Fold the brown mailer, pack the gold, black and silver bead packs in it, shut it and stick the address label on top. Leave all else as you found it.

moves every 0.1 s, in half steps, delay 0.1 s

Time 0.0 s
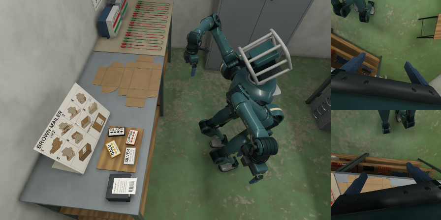C555 R538718482500600500522500402110e574678546 L584714323500600500521500402110e582679395

hold
R500496500 L500496500
R500486500e500486500 L500486500e500486500
R500470500e500468500 L500470500e500468500
R500458500e500458500 L500456500e500456500
R500450500e501456498 L500448500e501456498
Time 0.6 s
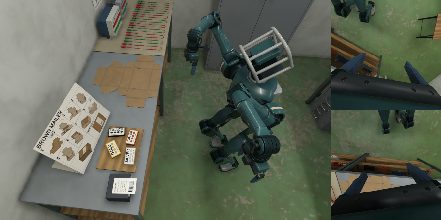C555 R538712482500600500522500402110e574673546 L584708323500600500521500402110e582673395

R500450500e500456497 L500450500e501456498
R500452500e501456498 L500454500e501456498
R500456500e500458500 L500458500e500458500
R500460500e500460500 L500460500e500458500
R500462500e499460502 L500462500e500460500
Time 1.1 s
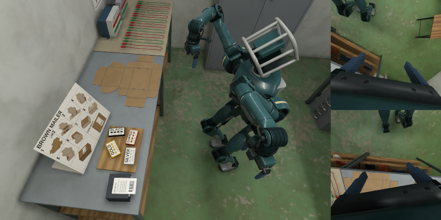C555 R538699482500600500522500402110e574661545 L584696323501600500521500402110e582662395

R500462500e500460500 L500460500e500460500
R500460500e500460500 L500460500e500460500
R500460500e500460500 L500460500e500460500
R500464500e499460502 L500464500e499460502
R500472500e499462504 L500472500e496462502
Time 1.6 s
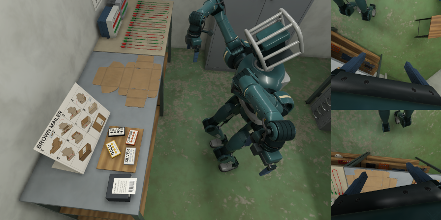C555 R538688482500600500522500402110e574650546 L584685323500600500521500402110e582651395

R500486500e500478503
hold
hold
hold
hold
hold
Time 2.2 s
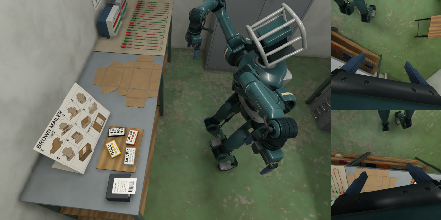C555 R538687482500600500522500402110e574648546 L584684323501600500521500402110e582648395

hold
L504500498500502497500
L509504494499502494500
L514506488497504490500
L519508485497506488500e484516491
L525510484496508485500e481520488
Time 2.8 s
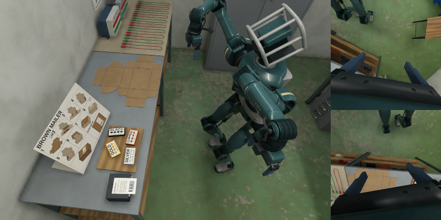C555 R538687482500600500522500402110e574648546 L587685321507600498518497402110e580650393

L530512480496510482500e481522485
L537510478497512478500e479526484
L543508477498514473500e476532482
L548506476499516469500e476536482
L552504474499516464500e476540479
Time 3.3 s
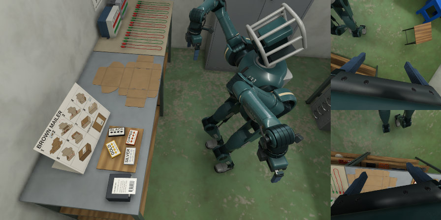C555 R538687482500600500522500402110e574647546 L597687315528596494504492400110e575657389

L557498475500518460500e474546478
L559492479503520457500e473552477
L562484482508520453500e473558472
L561476483512520448500e475564471
L557466488515518444500e476570472
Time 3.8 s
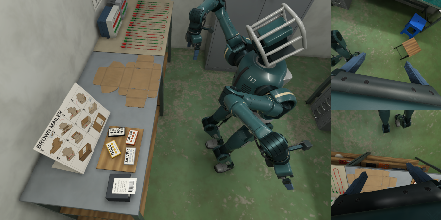C555 R538687482500600500522500402110e574647546 L613684309562578490484500401110e568672382

L553454493520518440500e479576474
L546444499526516437500e483580472
L535434507531512433500e487586470
L522426511535508431500e492588474
L504418518539504429500e498594473
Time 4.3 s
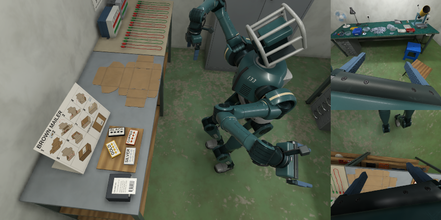C555 R538687482500600500522500402110e574648546 L624669309594532493481535408110e564693375

L483412525543496427500e506598469
L460412533545488424500e513602470
L435418539548480424500e519602475
L410422549546468422500e528604476
L381418568542452419500e540600467
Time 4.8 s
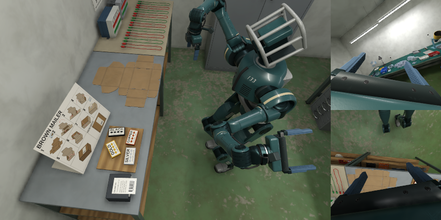C555 R538687482500600500522500402110e574648546 L611646319593464505530568433110e568719367

L350416592531430413500e550590458
L319432609518412413500e558578451
L291472613503400420500e564568448
L269524609487392428500e570560448
L259582598470390434500e574552448
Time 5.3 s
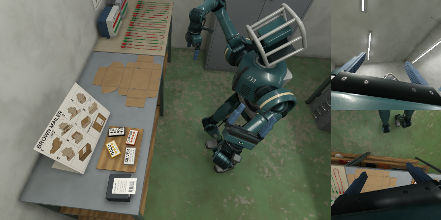C555 R538687482500600500522500402110e574647546 L561635346521414547597523499110e583739356

L259642586452390444500e580546451
L284680582439410454500e570532458
L336664597442454464500e540510470
L390626615457496470500e506490482
L424602623469516471500e489480492
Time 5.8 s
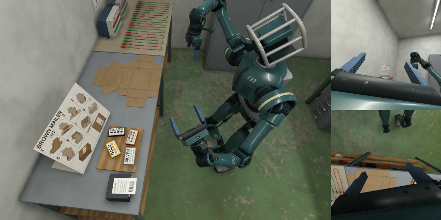C555 R538687482500600500522500402110e574648546 L512673372457448574586502551110e595745347

L440600618472520471500e485476494
L452608609471520473500e484476495
L463616598471520473500e484476495
L473624588469518474500e486476495
L482628577469516474500e489478494
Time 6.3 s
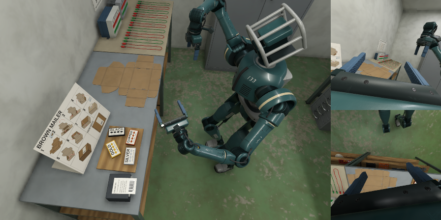C555 R538687482500600500522500402110e574647546 L500704401463481591593492536110e591740347

L492632564468514476500e489480494
L500636550468512476500e489480494
L505636536468510476500e491480496
L512632524469510479500e491480496
L518622519463514489500e487478498
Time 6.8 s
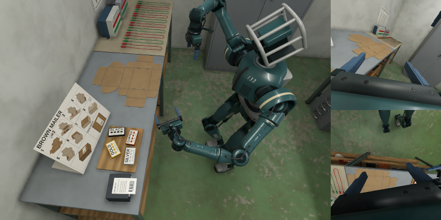C555 R538687482500600500522500402110e574647546 L500740414474514595594481529110e588735346

L521596521453524512500e476466502
L522562527444540538500e466452509
L521542526442550554500e460444513
L516534512443554555500e465442513
L512532497444556550500e469440514
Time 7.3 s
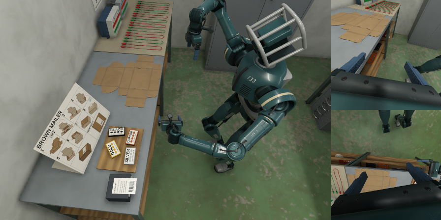C555 R538687482500600500522500402110e574648546 L506758420493554584598521494110e580723348

L508526483448554546500e472442514
L505522474451552541500e475444513
L501518466453550535500e479450514
L497512460457548530500e481452515
L495506456461544525500e486452512
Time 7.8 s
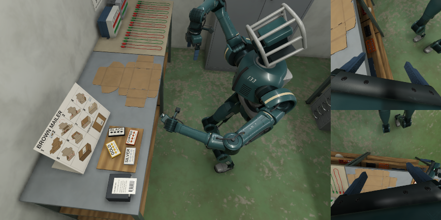C555 R538687482500600500522500402110e574647546 L507764412501584554569538438110e574709351

L495502454461542521500e489454512
L494498455464538518500e493462510
L491494456469534514500e496464509
L491492458473530509500e493468512
L493492462476524509500e493472510
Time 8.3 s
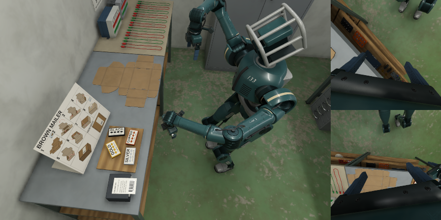C555 R538687482500600500522500402110e574647546 L505763400500597525537524410110e572699354

L494492468480520507500e499478504
L495490471484516505500e499480504
L497492478486512502500e497482508
L498496486490510503500
L498498493494506501500
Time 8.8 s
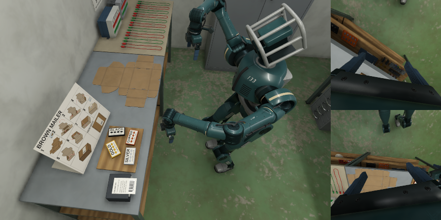C555 R538687482500600500522500402110e574647546 L503761394498599511522511403110e572694355

hold
hold
L500500500
hold
R496508499500500500460 L500500500500500500460
R471542495498500499460 L500500500500500500460
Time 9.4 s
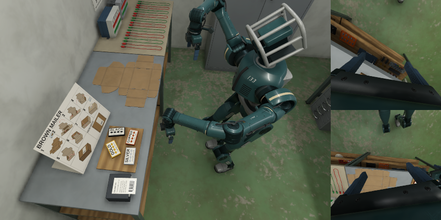C555 R538687482500600500522500402109e573648546 L503761393498599510521510403104e572694356

R443578492497500500460 L500500500500500500460
R430598490496500499460e457532490 L500500500500500500460
R428600488496500499460e456530485 L500500500500500500460
R430598487497500500460e453534482 L500500500500500500463
R431600488497500500467
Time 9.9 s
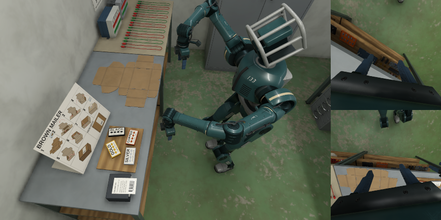C555 R521711479501600497522497402064e562656543 L503761393498599510521510403059e572693356

R430600490494500501500e446556484
R428600488494500501500e449560481
R428600488e453554472
R430598487497500500500e455552466
R430598487494500501500e458554463
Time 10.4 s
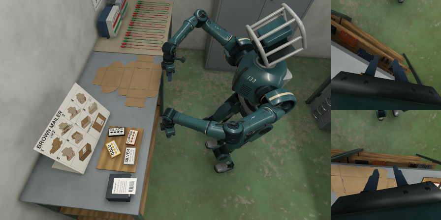C555 R502738476502600493521493403040e549670536 L503761393498599510521510403040e572694356

R430600487494500501500e459568464
R428600488e460580460
R434592488497500500500
R459558491
R485520496
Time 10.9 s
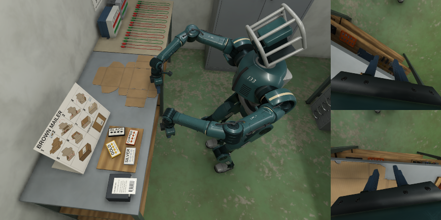C555 R486761474503599490521490403040e539688526 L503761393498599510521510403040e572694356

hold
R500498500499500502500
hold
B504497497
R498498499 B512492492
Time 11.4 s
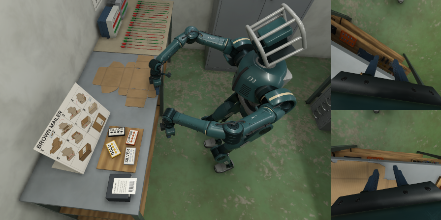C555 R486761474502599490521490403040e539688527 L503761394498599510521510403040e571694356

B521485486
L496502502500500500500 B529479480
B535474475
B541470471
B545467468
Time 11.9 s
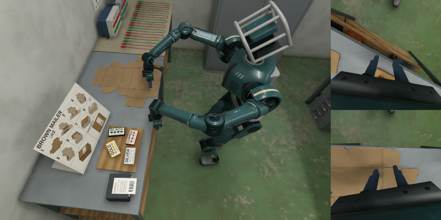C555 R470761494501599490514490401040e527688542 L481761413498599511514511402040e546694370

B549464466
B551462465
B551462464
B549463464
B547465466
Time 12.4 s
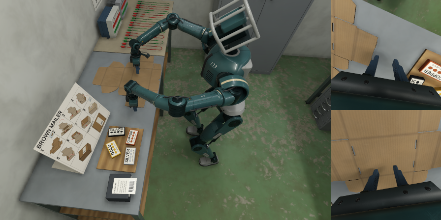C555 R446761530500599490501490401040e510688570 L446761449500599510501510401040e506694397

B543468469
B538472473
B532477478
B525482483
B517488488
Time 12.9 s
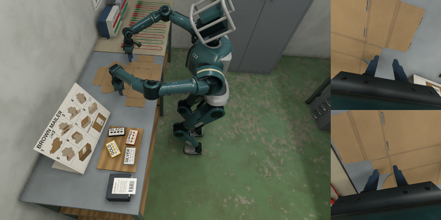C555 R432761559499599489491489401040e500688592 L425761477501599510491510401040e479694420

B509494493
hold
hold
hold
hold
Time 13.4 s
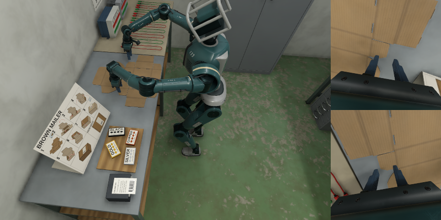C555 R431761562499599490490490401040e499688595 L423761480501599510490511401040e476694423

R500504500 L499504502
R503524502 L504524505
R504546505 L507546508
R504556508 L507558510
R502554507 L507556510
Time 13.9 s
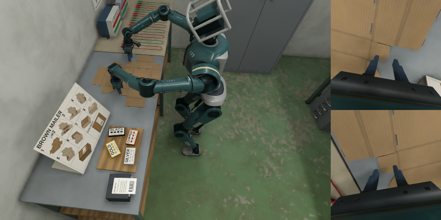C555 R432769563499599490490490401040e498692595 L424769482501599510490511401040e476698424

R504542505 L505542506
R502528501 L502528501
R501520498 L500520500
R501518498 L500518500
R500512500
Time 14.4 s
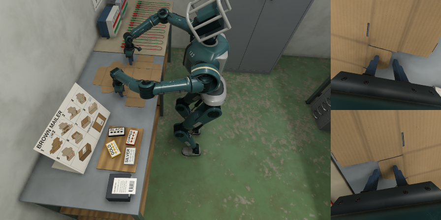C555 R432776563499599490490490401040e498696595 L425777483501599511490511401040e475702425

L497504500
hold
hold
R499508492 L498504509
R496506485500500500500 L498504519497500500500
R495506476500500500500 L499504527
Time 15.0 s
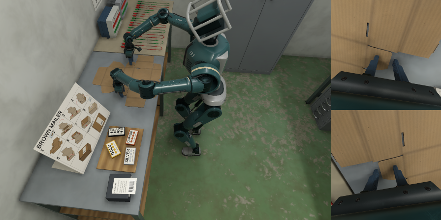C555 R432776563499600491490491401041e497696594 L425777483501600510490510401040e475702427

R497504475500500500500 L501504526
R497500478 L500500520
R497494478 L499494517
R497486478 L501486518504502501500
R500476477 L504476521
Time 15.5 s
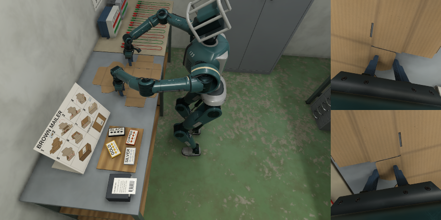C555 R431776561499600494489494401042e496695592 L424777485501600506490506401042e475702429

R499470474 L506470525
R500472477 L505472524
R501488496492498501500 L503488502508500499500
R504508518490498500500e509502517 L501508483510500497500
R504528521 L500528480
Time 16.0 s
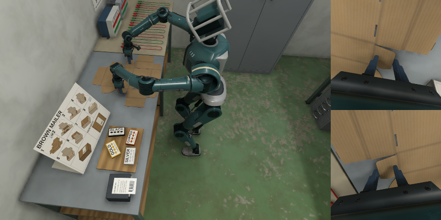C555 R432771561499600491490491401040e498693594 L425772485501600508490508401040e475700427

R500532507 L499532492504500501500
R499524484497500500500 L502524514
R496504469494500501500 L501506528504500501500
R498484473492500501500 L502484527508500499500
R498468473486500502500 L504468528514500498500
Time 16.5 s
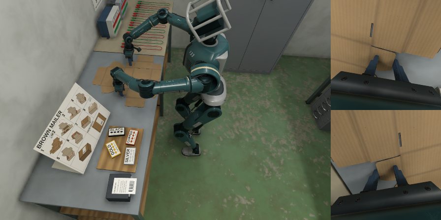C555 R432776561499599489489489401042e497695594 L424777485501599511490511401042e475702427

R497456465480498503500 L506454535521502499500
R497452458478498503500 L507452543524502498500
R496458446482498501500 L509458554520502497500
R496468446487500500500 L507468550512500497500e498486516
R495476451 L499474527
